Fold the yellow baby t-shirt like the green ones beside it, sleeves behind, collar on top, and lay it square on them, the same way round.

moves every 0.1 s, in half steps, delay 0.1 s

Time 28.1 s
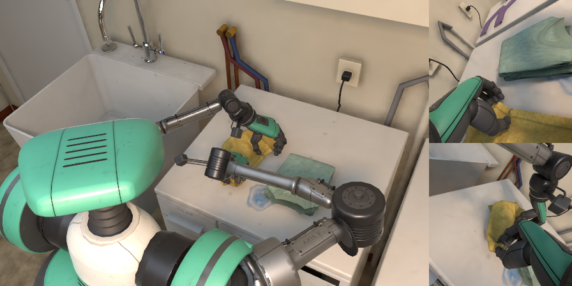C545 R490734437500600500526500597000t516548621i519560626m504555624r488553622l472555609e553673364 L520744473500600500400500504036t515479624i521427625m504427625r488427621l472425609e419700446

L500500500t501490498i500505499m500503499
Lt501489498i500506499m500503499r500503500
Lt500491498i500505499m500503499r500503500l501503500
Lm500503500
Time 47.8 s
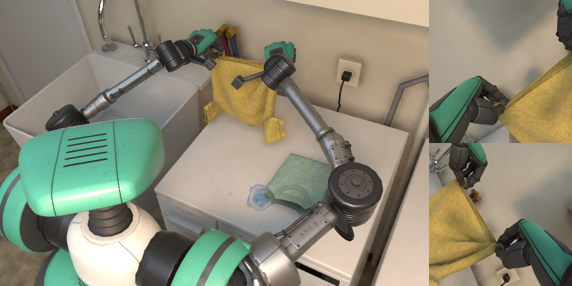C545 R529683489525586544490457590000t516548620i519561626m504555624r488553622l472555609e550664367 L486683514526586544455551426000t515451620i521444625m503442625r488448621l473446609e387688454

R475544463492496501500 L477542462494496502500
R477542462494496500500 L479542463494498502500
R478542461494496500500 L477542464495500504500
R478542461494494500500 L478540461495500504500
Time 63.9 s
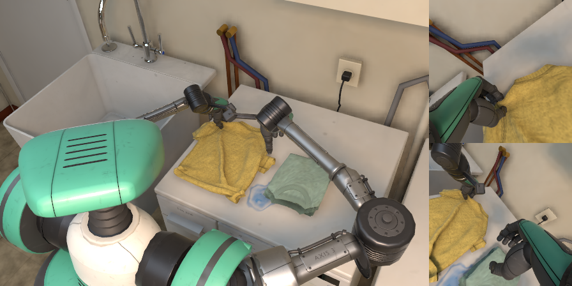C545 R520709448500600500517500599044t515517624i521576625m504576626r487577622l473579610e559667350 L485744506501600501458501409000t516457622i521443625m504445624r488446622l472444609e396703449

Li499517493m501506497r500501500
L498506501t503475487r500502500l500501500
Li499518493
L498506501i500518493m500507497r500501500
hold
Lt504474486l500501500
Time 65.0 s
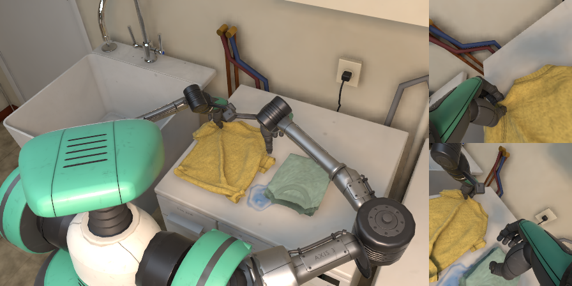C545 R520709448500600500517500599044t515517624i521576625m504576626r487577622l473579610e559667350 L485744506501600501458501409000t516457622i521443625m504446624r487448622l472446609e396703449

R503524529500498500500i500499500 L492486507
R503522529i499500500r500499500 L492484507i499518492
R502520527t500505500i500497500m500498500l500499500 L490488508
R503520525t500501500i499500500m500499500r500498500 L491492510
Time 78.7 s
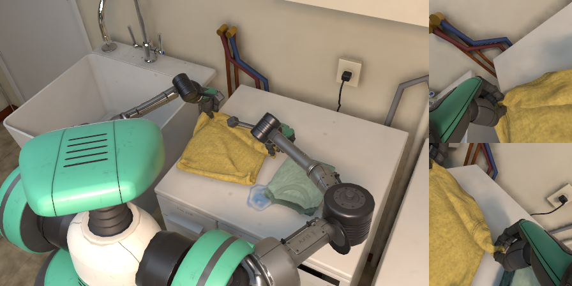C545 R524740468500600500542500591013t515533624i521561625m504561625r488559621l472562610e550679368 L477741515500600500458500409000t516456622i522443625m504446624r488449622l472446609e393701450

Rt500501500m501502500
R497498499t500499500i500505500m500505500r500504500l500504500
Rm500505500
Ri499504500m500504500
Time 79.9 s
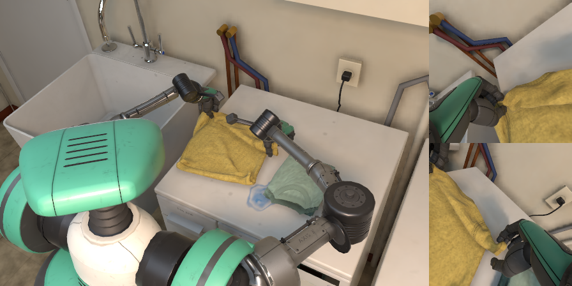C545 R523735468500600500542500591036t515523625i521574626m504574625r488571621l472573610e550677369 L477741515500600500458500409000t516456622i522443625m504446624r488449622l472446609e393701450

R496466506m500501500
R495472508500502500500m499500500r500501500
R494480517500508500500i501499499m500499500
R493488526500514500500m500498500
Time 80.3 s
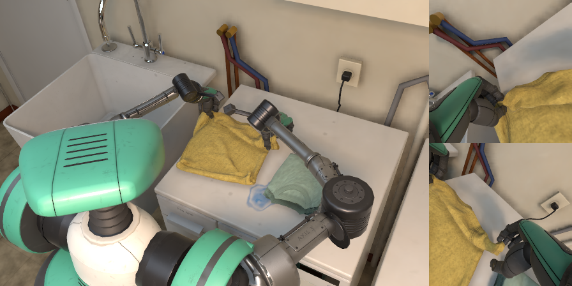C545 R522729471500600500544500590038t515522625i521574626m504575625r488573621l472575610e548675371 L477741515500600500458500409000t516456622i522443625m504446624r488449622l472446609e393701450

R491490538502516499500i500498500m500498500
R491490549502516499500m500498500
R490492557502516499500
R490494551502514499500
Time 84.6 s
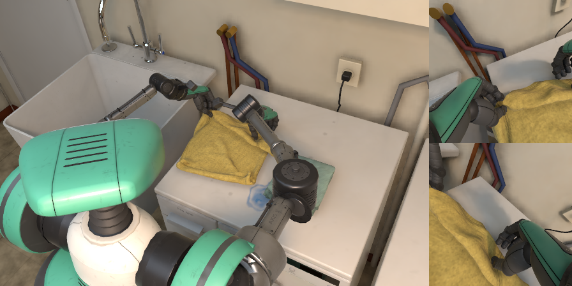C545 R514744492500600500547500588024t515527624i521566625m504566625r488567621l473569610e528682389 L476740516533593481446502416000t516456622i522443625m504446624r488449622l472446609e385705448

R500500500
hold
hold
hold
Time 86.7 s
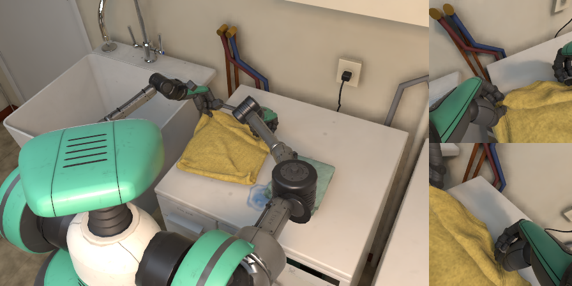C545 R514745492500600500547500588003t516541622i521557624m504561625r488556621l472558610e527683389 L476740516533593481446502416000t516456622i522443625m504446624r488449622l472446609e385705448

Ri500503501
R499504498t499492502i500504501r500505500l500504500
Ri500504502l500505500
Rt499492503i500505502r500502500l500502500
Rt499495502r500498500l500498500
Rt500506498i500498499m500497499r500495500l500496500
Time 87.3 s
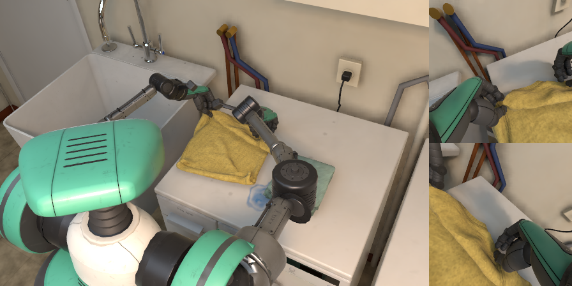C545 R514745492500600500547500588006t516539623i521558625m504561625r488560621l472561610e527683389 L476740516533593481446502416000t516456622i522443625m504446624r488449622l472446609e385705448

R502506499t502516494i500492497m500494498l500496500
Rt502518493i500491497m500494498
Rt503519491i500489496m501494498
Rt503518490i499488495m501495498r500499500
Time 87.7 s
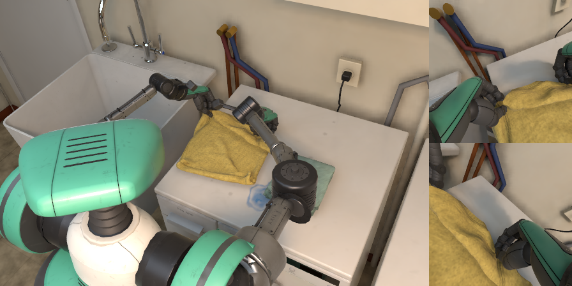C545 R514745492500600500547500588000t515547620i521555624m504556624r488556621l472557610e527683389 L476740516533593481446502416000t516456622i522443625m504446624r488449622l472446609e385705448

Rt504518490i499487495m500495498r500498500l500499500
hold
Rt504517491i499486494m500495498l500498500
Ri498486494r500499500
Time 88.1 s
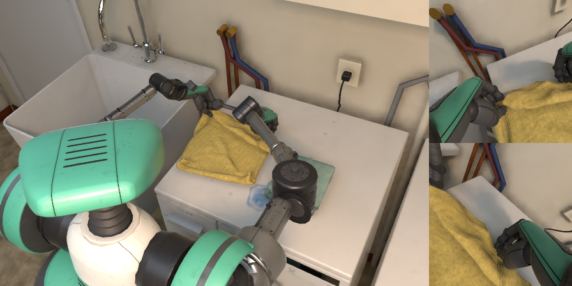C545 R514745492500600500547500588000t515551619i522555624m504553623r488554621l472555610e527683389 L477740516533593481446502416000t516456622i522443625m504446624r488449622l472446609e385705448

Rt504517491
Rr500499500
R500506500i499485494
Rt504518490
hold
Rm501495498l501499500
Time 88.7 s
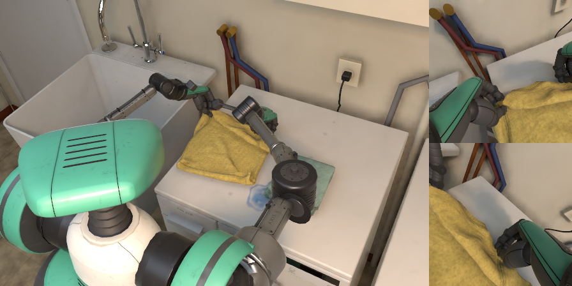C545 R514745492500600501547499588000t514551619i520555624m504553623r488552621l472555610e527683389 L476740516533593481446502416000t516456622i522443625m504446624r488449622l472446609e385705448

R500500500500500500500
R500494500t504515493i500487495m500496499l500500499
R502486499t502503499i500493498m500499500r500502500l500503500
R501480497498500501500t501488504i500501500m500505501r500506500l500505500
R499480498t500486505i499501501m500504502r500505500
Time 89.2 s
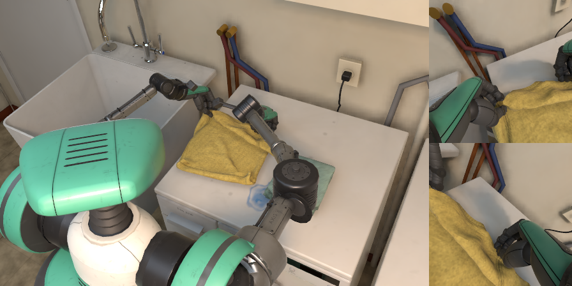C545 R514743492500600500547500588000t515548621i521556625m504554624r488555621l472557609e528682389 L477740516533593481446502416000t516456622i522443625m504446624r488449622l472446609e385705448

R497482499500500500500t500484504i500506500m500508501r500508500l500506500
R497488499502502499500t500492502i500503501m500503501r500503500
R497492497503502497500t500493500i500505500m500505500r500505500l500507500
R496494495503502497500t500497500i500502500m500502500r500502500l500503500
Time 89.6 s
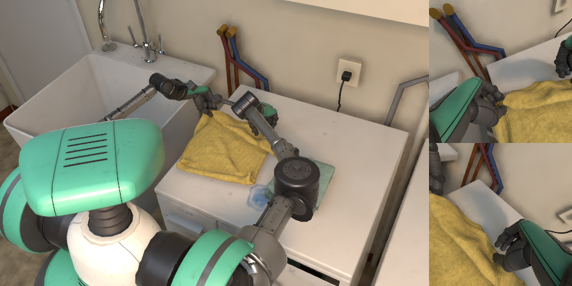C545 R514740492501600501548499588012t515534624i521561626m504561625r488561621l472563609e529680389 L477740516533593481446502416000t516456622i522443625m504446624r488449622l472446609e385705448

R495494493502504499500t500495500i500505500m500505500r500505500l500505500
R497494493502504499500t500497500i500503500m500503500r500503500l500502500
R496496495504502499500t500495500i500505500m500505500r500505500l500505500
R496498495t500494500i500505500m500505500r500505500l500506500
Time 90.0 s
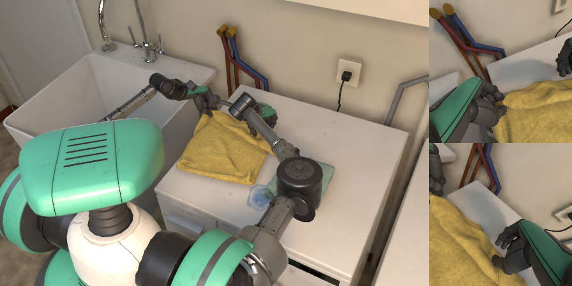C545 R513739491502600503550497587020t515529624i521565626m504565625r488565621l472567609e530680388 L476740516533593481446502416000t516456622i522443625m504446624r488449622l472446609e385705448

R497504497502502499500l500505500
R497514499
R497516499i500501500m500501500r500501500
R499508498
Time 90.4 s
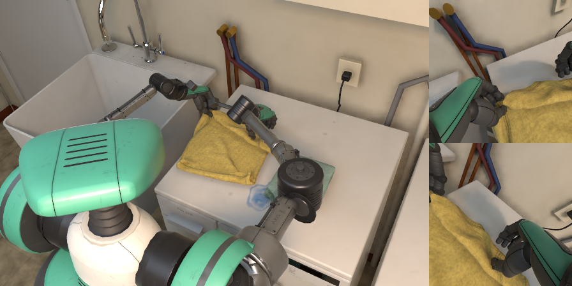C545 R512741490502600504551495586030t515524624i521569626m504569625r488570621l472572609e530681388 L476740516533593481446502416000t516456622i522443625m504446624r488449622l472446609e385705448

hold
hold
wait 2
R500502500
R500508500
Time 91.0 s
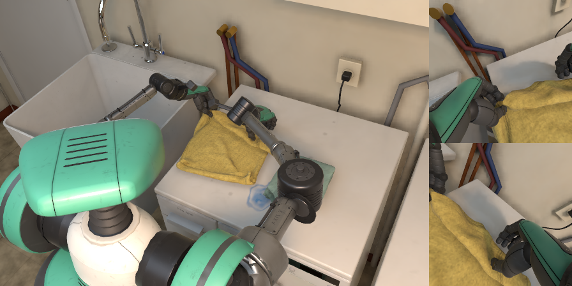C545 R512742490502600504551495586031t515524624i521570626m504570625r488570621l472572609e530681388 L477740516533593481446502416000t516456622i522443625m504446624r488449622l472446609e385705448

R500512500
R500510500
R499510498
R499512498
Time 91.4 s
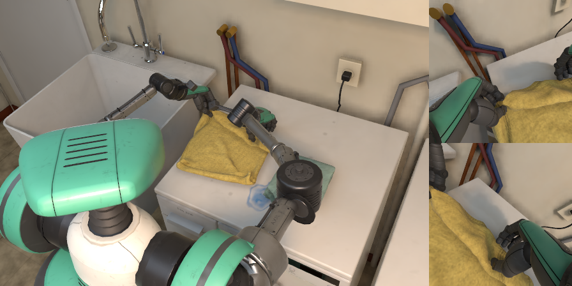C545 R512744490502600504551495586030t515524624i521570626m504570625r488570621l472572609e530682388 L476740516533593481446502416000t516456622i522443625m504446624r488449622l472446609e385705448

R500498500
hold
hold
R500502500t501499500
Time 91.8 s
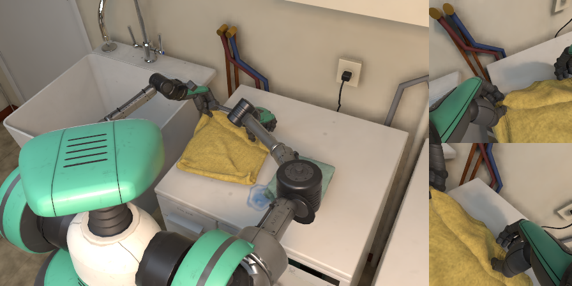C545 R512743491502600504551496586031t515524624i521570626m504570625r488570621l472572609e530682388 L477740516533593481446502416000t516456622i522443625m504446624r488449622l472446609e385705448

hold
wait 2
R500502500
R499504498
hold
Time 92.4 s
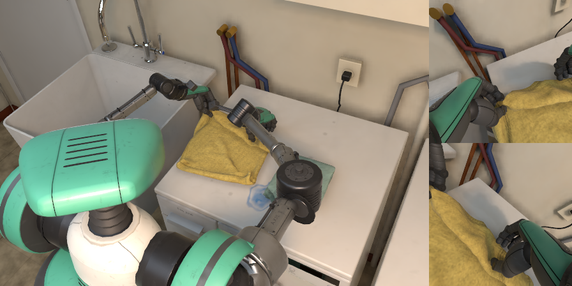C545 R512744490502600504551496586031t515524624i521570626m504570625r488570621l472572609e530682388 L477740516533593481446502416000t516456622i522443625m504446624r488449622l472446609e385705448

R500504500t500499501
R500506500
R500506500t500500501i500498500m500498500r500498500l500498500
Rt500503500i500497500r500494500l500494500
Rt500502500r500499500l500499500
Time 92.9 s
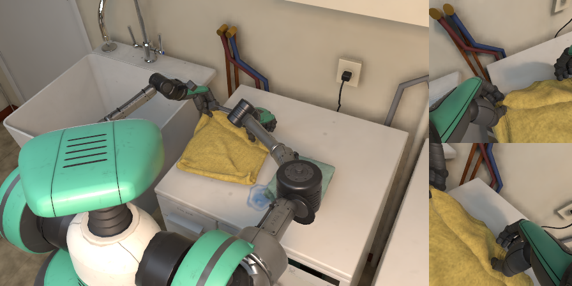C545 R512744490502600504551496586029t515525625i521569626m504569625r488569621l472571609e530682388 L476740516533593481446502416000t516456622i522443625m504446624r488449622l472446609e385705448

Rt500505499i500497499r500496500l500496500
Rt501512497i500494498m500497499r500496500l500495500
Rt502518495i499492497m500496498r500495500
R501506502t502517495i499492498m500495498
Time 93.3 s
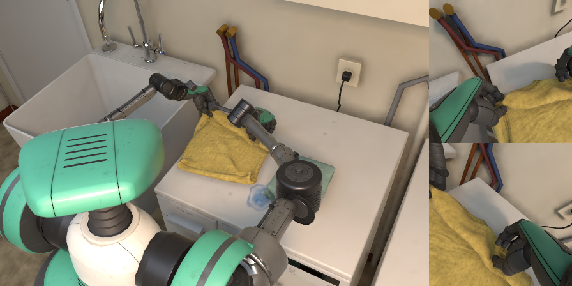C545 R512744490502600504551496586013t515536622i521562624m504565624r488563621l472564610e530682388 L476740516533593481446502416000t516456622i522443625m504446624r488449622l472446609e385705448

R501504502t502519492i499490497m500494498r500498500
R500502500t501512495m500495499r500498500l500499500
R499502498t500505499i500496499m500497500r500498500l500498500
R499504498t499484507i501506503m500503503r500501500l500501500
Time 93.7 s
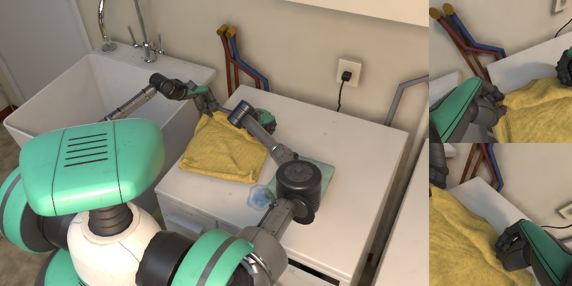C545 R512745490502600504551495586000t516548618i520557623m504560623r488561621l472563609e529682388 L477740516533593481446502416000t516456622i522443625m504446624r488449622l472446609e385705448

R500506500t499487505m500504502r500498500l500498500
R500506500t500495502i500502501m500501501r500497500l500497500
R500510500t500500501i500499500m500499500
Rt500500501r500498500
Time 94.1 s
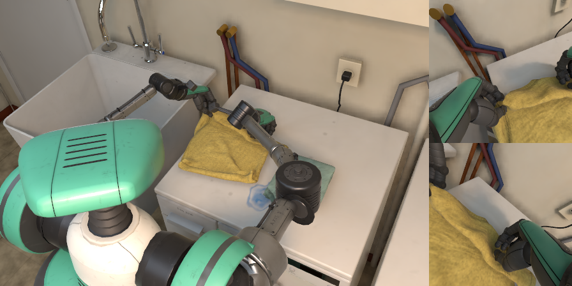C545 R512745491502600505551495586003t516542622i521559624m504561624r488558621l472560609e529683388 L476740516533593481446502416000t516456622i522443625m504446624r488449622l472446609e385705448

R499508498t500505499i500497499m500498500
Rt501509497i500495499m500497500r500499500l501499500
Rt502514494i500492497m500496499r500499500
Rt502514494i500492497m500496499r500499500l500498500
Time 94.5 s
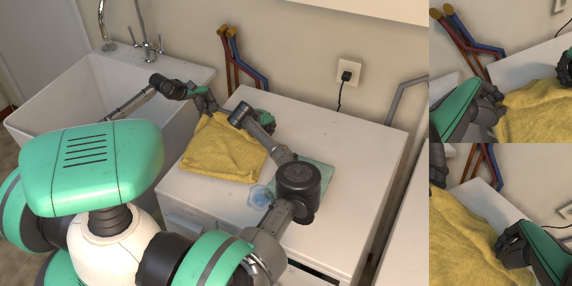C545 R512745491502600505551495586000t516547621i521556624m504558624r488557621l472559609e529683388 L476740516533593481446502416000t516456622i522443625m504446624r488449622l472446609e385705448

Rt503518490i499488495m500495498r500498500
Rt503518490m500495498
Rt504518490i499487495l500499500
Rt504517491i499486495r500499500
Rt500488505i500503501m500503502r500499500l500498500
R500500500500500500500t500492505i500499501m500500502r500495500l500494500
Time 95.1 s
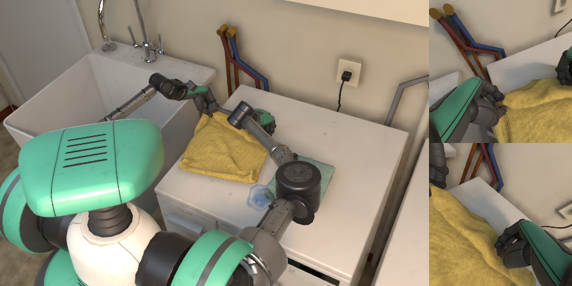C545 R512745491502600505551495586000t514551619i520557624m504555623r488555621l472557609e529683388 L476740516533593481446502416000t516456622i522443625m504446624r488449622l472446609e385705448

Ri501499501m500499502
Rt501499502m500497501r500495500l501494500
Rt501501501i500496500m500496500r500496500
Rt501502501i500496500m500495500r500497500
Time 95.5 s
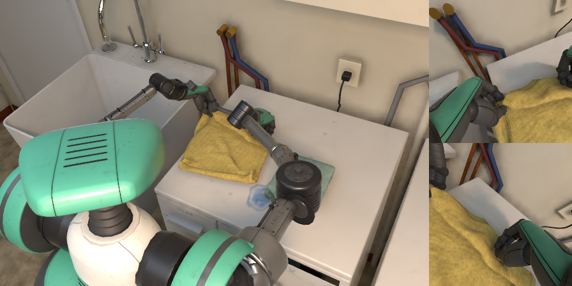C545 R512745491503600505551494586000t515544624i521556625m504554625r488549622l472550610e529682388 L476740516533593481446502416000t516456622i522443625m504446624r488449622l472446609e385705448

Ri500495500m500495500
Rt500502500i500494499m500495500
Ri500493499m500495500
Rt500500499i499496499m500499499r500504500l500503500
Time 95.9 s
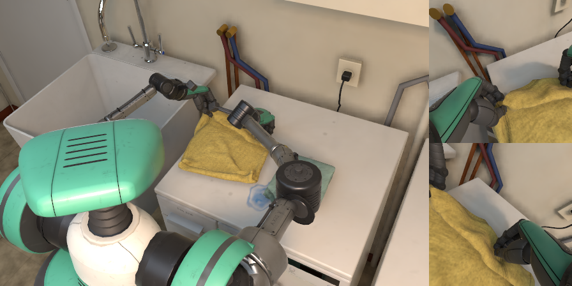C545 R512744491503600505551494586000t515544625i522554626m504550626r488547622l473549610e529682388 L476740516533593481446502416000t516456622i522443625m504446624r488449622l472446609e385705448

R499498498t501493499i500505500m500508500r500510501l500509500
R500488500t501497499i499499499m501503499r500503500l499504500
R501480502t501493498i500505500m501506499r500506500l500505500
R500478500t500499500m500500499r500501499l500501500
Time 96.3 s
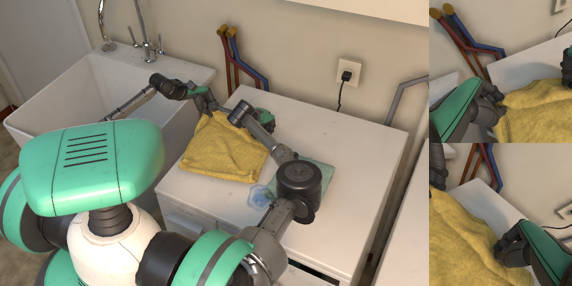C545 R513743491502600505551495586000t515539624i521551626m504554626r487553622l472555610e530681388 L477740516533593481446502416000t516456622i522443625m504446624r488449622l472446609e385705448

R500482500t500495500i500509500m500505500r500507500l501505499
R500486500498500501500t500499501i501508501m500502501r500503500
R501488502496500501500t500494500i500508499m500507500r500507500l500506500
R501488502t501500500i500502499m500501500r500501500l500502500
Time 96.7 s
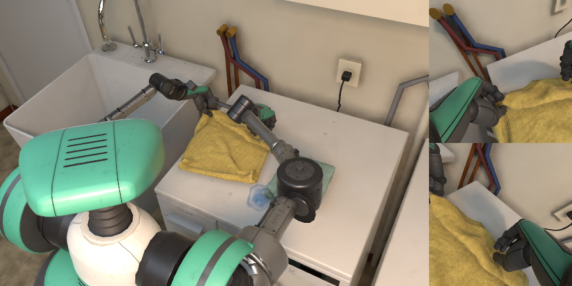C545 R513740491502600504551495586007t515535624i521557626m504558625r487558622l473559609e530680388 L476740516533593481446502416000t516456622i522443625m504446624r488449622l472446609e385705448

R501490502499500503500t500495500i500505499m500505500r500505500l500506500
R501492502497500503500t500499500i500501500m500501500r500501500l500503500
R501492502t500493500i500507500m500506500r500507500l500508500
R501492502498500501500t500499500i500501500m500501500r500501500l500501500
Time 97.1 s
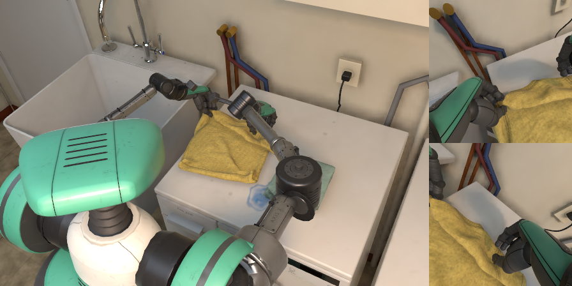C545 R513738491501600502551498586015t515532624i521562625m504562625r487563621l473564609e529679389 L477740516533593481446502416000t516456622i522443625m504446624r488449622l472446609e385705448

R501496502498500501500t500494500i500506500m500506500r500506500l500506500
R501498502496498501500t500492500i500508500m500508500r500507500l500507500
R501498502
Rl500504500
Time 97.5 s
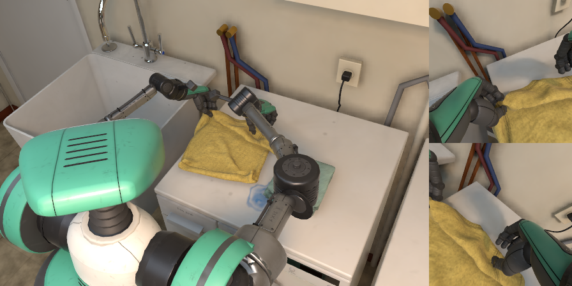C545 R513737492500600499550501587031t515524624i521570625m504570625r487570622l473572609e528679389 L476740516533593481446502416000t516456622i522443625m504446624r488449622l472446609e385705448

Ri500501500
hold
Rt500501500i500499500m500499500
R497504499500504500500l500499500
R496508495498506501500i500499500m500498500r500499500
